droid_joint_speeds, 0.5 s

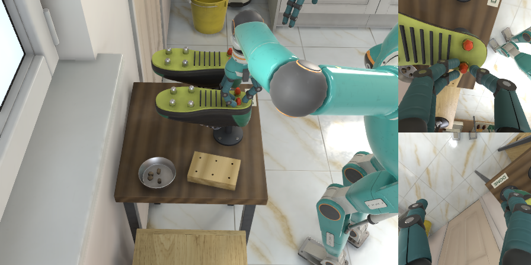R joints 115 44 -64 104 103 -100 -2, 420 -16 260, 0 0 -100, 0 100 0, 126, tips 0 -75 146, 12 74 147, -12 74 147. L joints -29 121 48 120 -71 72 -89, 382 334 177, 0 0 -100, -68 -73 0, 16, tips 0 17 146, 12 -16 147, -12 -16 147. Torso joints 425. Base. Camera -38 994 971, 41 -48 -77, -76 -65 1

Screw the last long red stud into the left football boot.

[0.00, 0.00, 0.00, 0.00, 0.00, 0.00, 0.00, 0.00, 0.000, 0.000, 0.000, 0.000, 0.000, 0.000, 0.000, 0.000, 0.000, 0.00, 0.03, -0.02, -0.02, 0.01, -0.02, 2.08, 0.87, 0.000, 0.000, 0.000, 0.000, 0.000, 0.000, 0.000, -0.002, 0.000, 0.001, 0.000, 0.000, 0.000]
